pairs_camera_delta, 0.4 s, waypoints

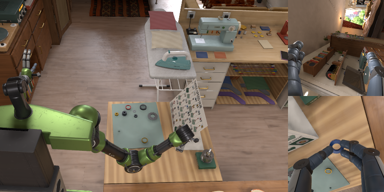R 215 300 1530, -8 70 71, -32 66 -68, 13, tips 0 -14 145, 12 16 146, -12 16 146. L -695 -230 1598, 5 -90 43, -6 43 90, 126, tips 0 75 145, 12 -74 147, -12 -74 147. Base. Camera 2203, 7 -70 -71

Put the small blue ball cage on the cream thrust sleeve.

R: position x=+184 y=-8 z=+1 rotation rx=-0.7 ry=+7.4 rz=+6.5 grip=-13 thumb thumb_x=+0 thumb_y=+2 thumb_z=-1 index index_x=+0 index_y=-2 index_z=+0 middle middle_x=+0 middle_y=-2 middle_z=-1 | L: position x=+0 y=+0 z=+0 rotation rx=+0.0 ry=+0.1 rz=-0.1 | base forward=+0 left=+0 turn_left=+0.0
